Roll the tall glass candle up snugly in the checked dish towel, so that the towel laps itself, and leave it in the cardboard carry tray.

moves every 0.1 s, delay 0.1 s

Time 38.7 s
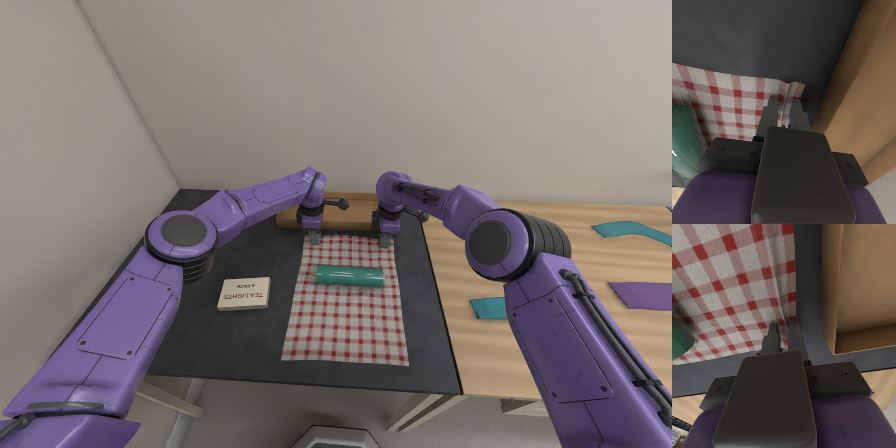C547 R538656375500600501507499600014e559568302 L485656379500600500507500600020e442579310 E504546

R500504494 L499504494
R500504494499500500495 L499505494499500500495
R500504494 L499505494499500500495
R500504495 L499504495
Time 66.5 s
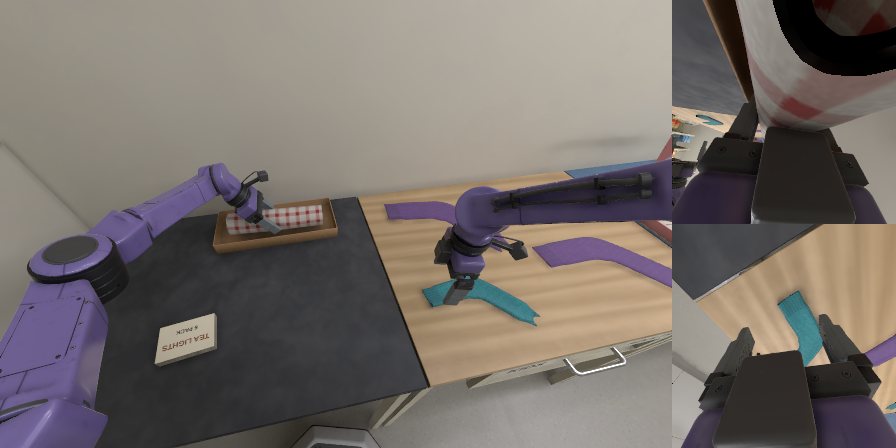C547 R563631326500600500507500600094e584520267 L456647388557582511481500598062e407583301 E504546

L499515507
L498509508
L499505507
L499502504
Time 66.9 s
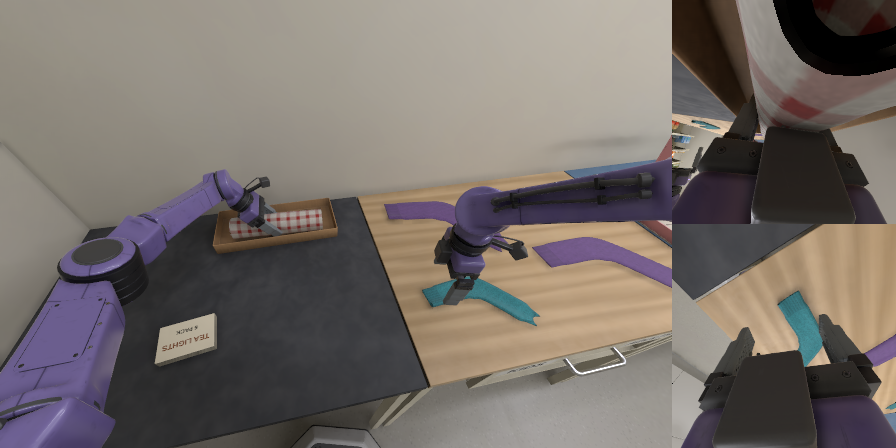C547 R563631326500600500507500600094e584520267 L455653390557582511481500598062e412588303 E504546

hold
L499499500
hold
hold
hold
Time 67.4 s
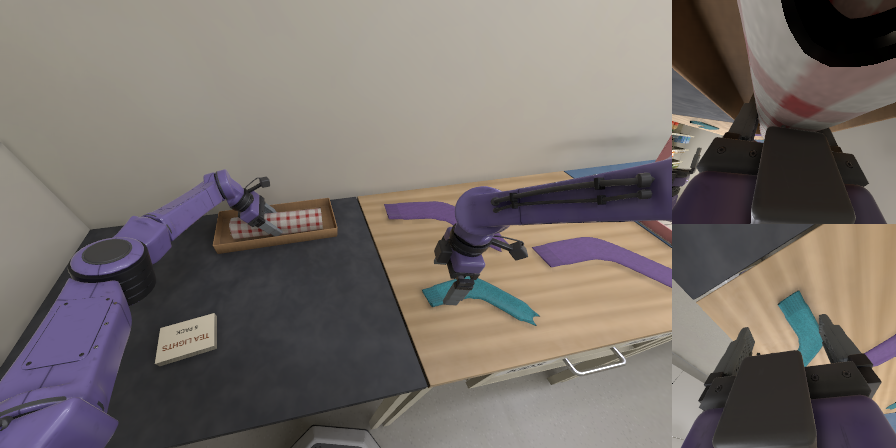C547 R563631326500600500507500600094e584520267 L455653391557582511481500598062e415588304 E504546

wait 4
L500495500500500501516
L500486500
L500470500
L500455500500500500500
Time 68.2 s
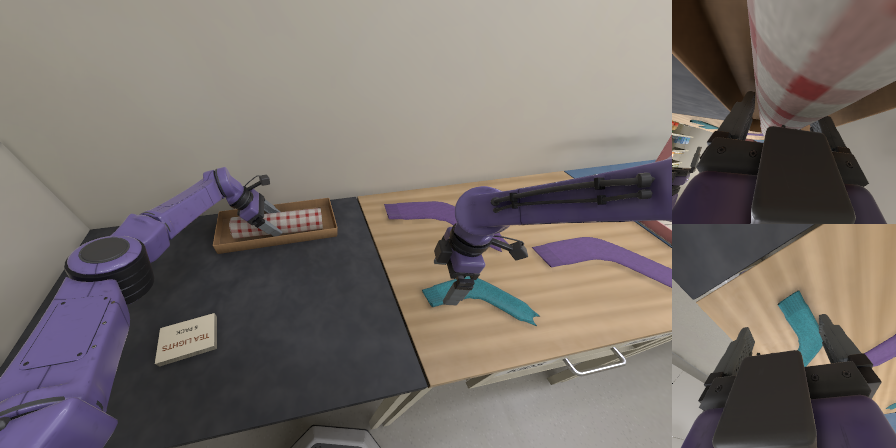C547 R563631326500600500507500600094e584520267 L455650391556582511481500598078e414587304 E504546

L500443500
L500438500
L501440499
L500445500
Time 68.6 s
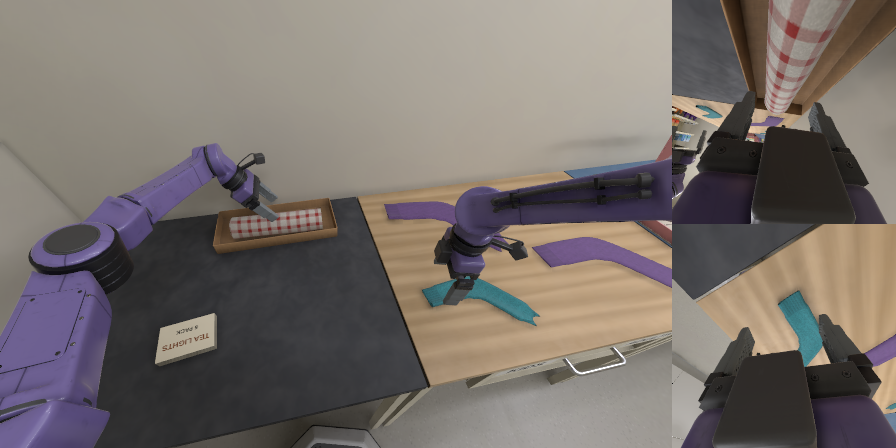C547 R563631326500600500507500600094e584520267 L455632392556582511481500598078e410579303 E504546

L501456499
L500469500
L501482500
hold
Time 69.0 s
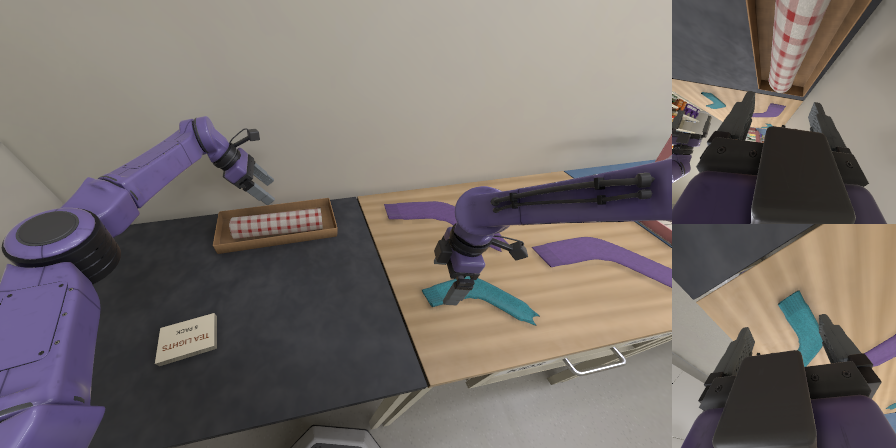C547 R563631326500600500507500600094e584520267 L455617391556582511481500598078e410572303 E504546

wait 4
L499500500
hold
L499501500
hold
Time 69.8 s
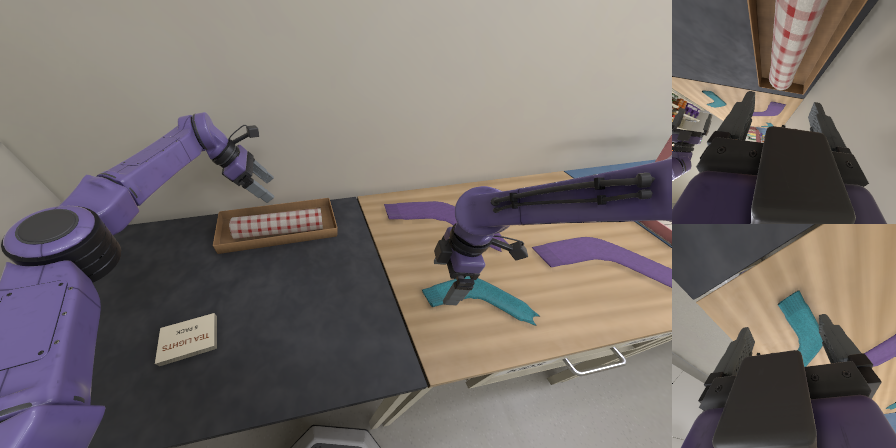C547 R563631326500600500507500600094e584520267 L455616392556582511481500598078e410571303 E504546

hold
hold
hold
hold
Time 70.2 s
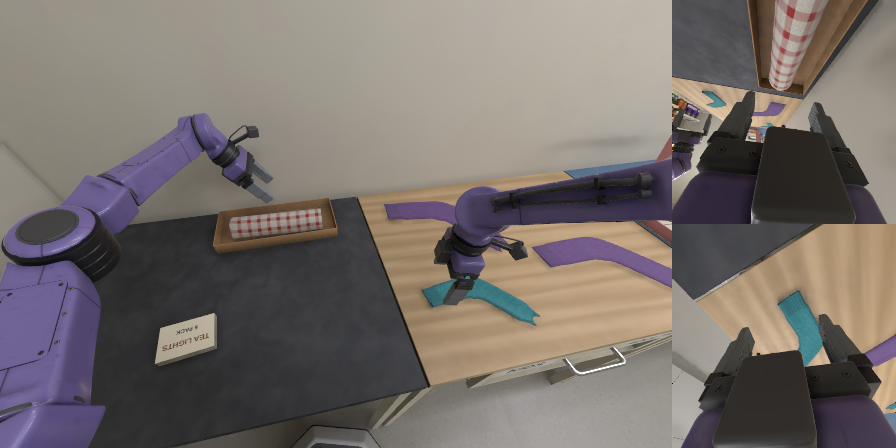C547 R563631326500600500507500600094e584520267 L455616392556582511481500598078e410571303 E504546

hold
hold
hold
hold
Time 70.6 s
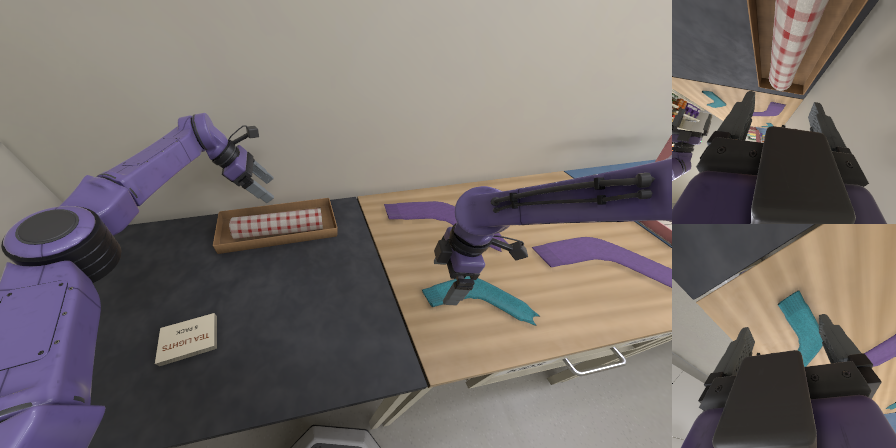C547 R563631326500600500507500600094e584520267 L455616392556582511481500598078e410571303 E504546

hold
hold
hold
hold
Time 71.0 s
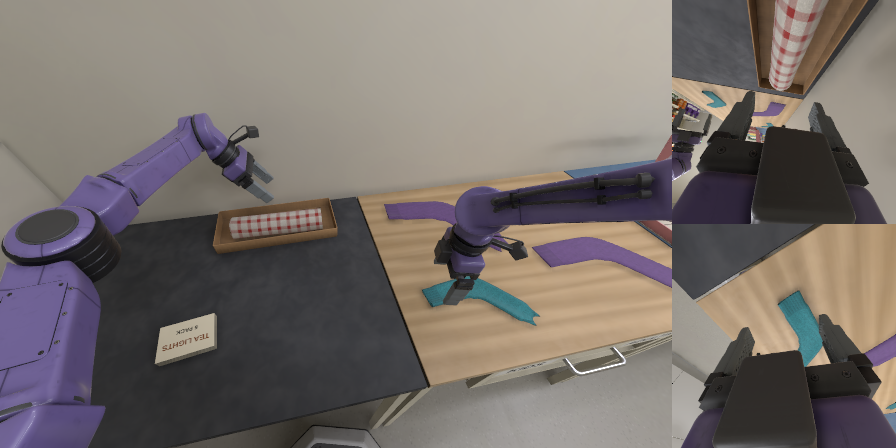C547 R563631326500600500507500600094e584520267 L455616392556582511481500598078e410571303 E504546

done
